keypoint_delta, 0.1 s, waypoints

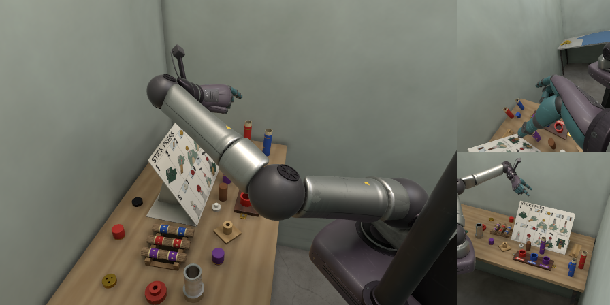R -11 387 817, 7 55 83, 100 -8 -3, 72, tips 15 -12 123, 15 105 124, 6 44 74, -10 40 66, -21 39 59. Base. Camera 834, 2 58 81, 100 -4 0

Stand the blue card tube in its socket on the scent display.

R514528560496533467486531483t500500500i500500501m500500500r500500500l501499500 B500500500
